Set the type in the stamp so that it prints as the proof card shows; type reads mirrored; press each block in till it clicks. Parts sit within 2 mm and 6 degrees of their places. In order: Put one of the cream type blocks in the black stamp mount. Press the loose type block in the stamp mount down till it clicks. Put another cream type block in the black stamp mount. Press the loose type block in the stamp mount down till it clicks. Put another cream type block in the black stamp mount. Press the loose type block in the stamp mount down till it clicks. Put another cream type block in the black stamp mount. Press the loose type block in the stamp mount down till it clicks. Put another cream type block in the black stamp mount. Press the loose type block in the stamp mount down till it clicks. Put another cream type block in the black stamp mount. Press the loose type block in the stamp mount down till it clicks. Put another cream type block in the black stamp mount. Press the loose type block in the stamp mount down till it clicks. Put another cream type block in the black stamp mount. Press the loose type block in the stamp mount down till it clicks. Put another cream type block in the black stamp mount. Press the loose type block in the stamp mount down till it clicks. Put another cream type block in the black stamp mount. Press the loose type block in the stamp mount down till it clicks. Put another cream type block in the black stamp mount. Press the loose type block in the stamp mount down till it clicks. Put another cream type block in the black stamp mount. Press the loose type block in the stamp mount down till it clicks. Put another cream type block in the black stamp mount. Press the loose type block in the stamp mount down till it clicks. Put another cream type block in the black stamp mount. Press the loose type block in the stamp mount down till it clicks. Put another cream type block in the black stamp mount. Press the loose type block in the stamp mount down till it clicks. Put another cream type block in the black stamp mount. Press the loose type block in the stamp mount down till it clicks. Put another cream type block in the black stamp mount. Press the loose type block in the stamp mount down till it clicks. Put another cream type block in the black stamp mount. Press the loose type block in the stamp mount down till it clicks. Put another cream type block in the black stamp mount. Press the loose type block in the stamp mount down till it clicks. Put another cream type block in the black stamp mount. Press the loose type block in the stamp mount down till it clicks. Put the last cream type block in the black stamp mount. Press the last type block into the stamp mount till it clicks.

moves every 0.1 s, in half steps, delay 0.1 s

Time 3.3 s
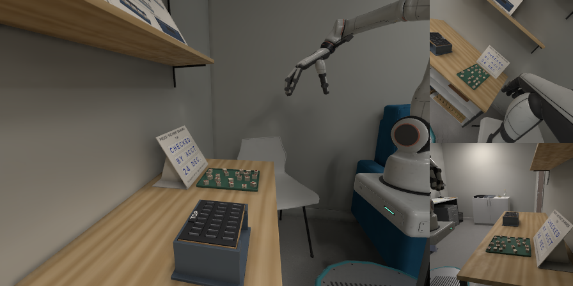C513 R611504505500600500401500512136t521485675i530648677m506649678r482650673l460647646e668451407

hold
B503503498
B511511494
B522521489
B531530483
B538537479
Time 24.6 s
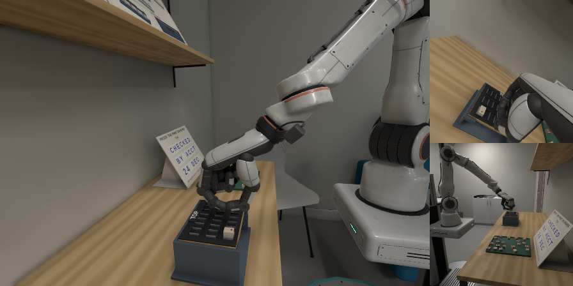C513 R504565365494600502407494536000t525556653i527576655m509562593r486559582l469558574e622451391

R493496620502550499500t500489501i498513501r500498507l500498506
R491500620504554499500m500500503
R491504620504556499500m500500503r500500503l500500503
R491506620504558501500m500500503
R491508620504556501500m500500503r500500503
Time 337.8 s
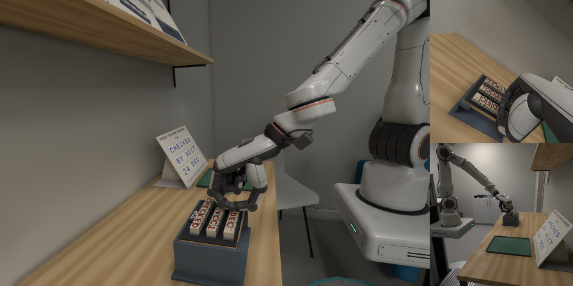C513 R510570365493600501404493528000t524557653i527573656m509562591r486559581l469559574e626450393

R503472503m500502498
R507442511t501507497i501494496r499502499
R513416524
R528410550t500499501i499503500m500500503r500499502l501499502
R541422574t498485506i497519506m500499506r500499505l501498505
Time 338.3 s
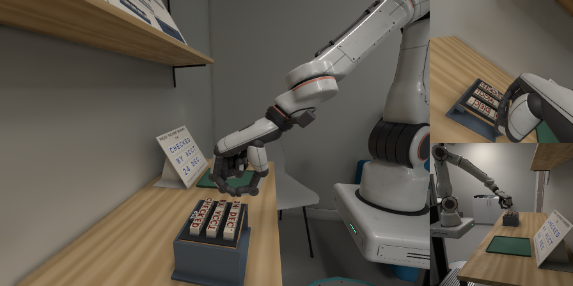C513 R512556369493600502404493528000t524557654i527573656m509564589r485561580l469559572e640451398

R542454572t497475507i495528507m499498513r500497512l502496508
R534486555502502499500t496475506i496525505m499499507l501498509
R520504534m500500508r500499507l500499506
R509508516t499494501m500500505r500500503
Rl500500502
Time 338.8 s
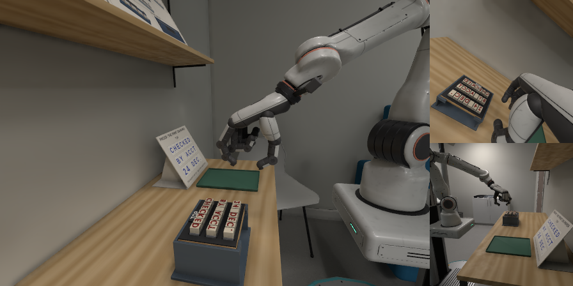C513 R521548383493600502404493529033t520529662i522604663m509562603r486557593l470556583e653454400

Ri500501500
Rt502500500
hold
hold
hold
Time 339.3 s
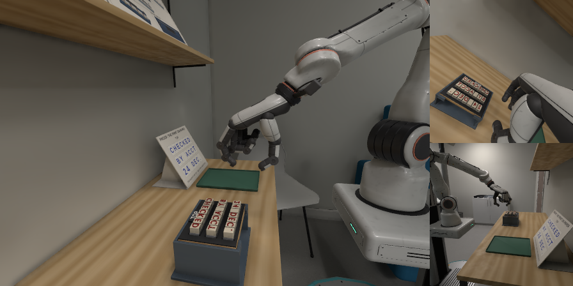C513 R521549383493600502405493529034t522528662i522605663m509562605r486557594l469556585e653454400

hold
hold
hold
hold
hold
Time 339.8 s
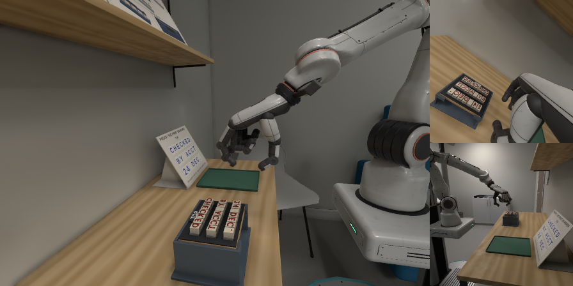C513 R521549383493600502405493529034t522528662i522605663m509562605r486557594l469556585e653454400

done
